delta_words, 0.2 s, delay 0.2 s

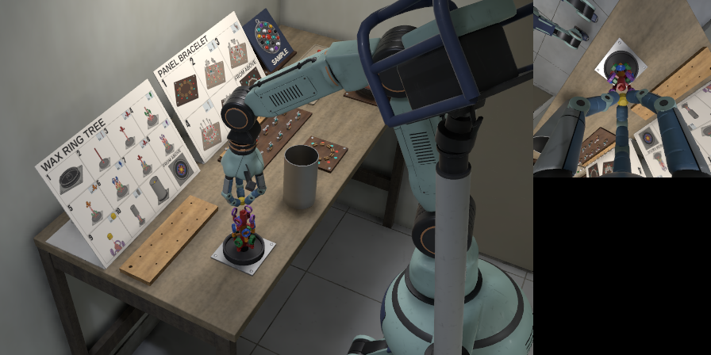R -47 1006 1099, -2 100 1, -96 -2 29, 12, tips 0 -13 146, 13 8 146, -12 7 146. Base. Camera 1186, 1 65 76, 100 -1 0

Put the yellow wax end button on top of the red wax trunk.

R right 3 down 9 away 2 ccw 3 tipright 1 close 12t500506497i493496496m508496496
